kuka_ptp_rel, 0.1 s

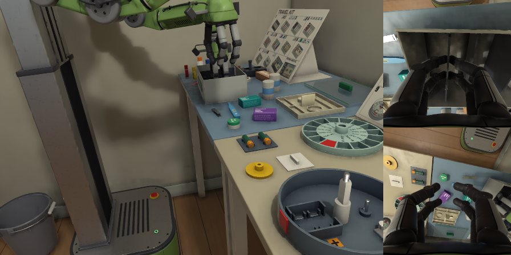R joints 22 -27 84 56 120 148 -5, 431 -339 998, 1 0 -100, -22 97 0, 24, tips 18 -20 147, 18 20 147, -18 20 147, -18 -19 146. L joints -35 10 39 46 37 -115 -22, 482 -79 862, 2 0 -100, 8 100 0, 0, tips 18 8 145, 18 -5 145, -18 -5 145, -18 7 145. Torso joints 788. Base. Camera 246 -1069 1147, 10 91 -41, 98 -16 -11

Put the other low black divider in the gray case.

R: PTP_REL {A1 0.00, A2 -0.10, A3 0.06, A4 0.07, A5 -0.02, A6 0.02, A7 -0.01}
R: GRIP(24.6)
L: PTP_REL {A1 -0.40, A2 -1.42, A3 0.74, A4 1.42, A5 -0.89, A6 0.41, A7 0.38}
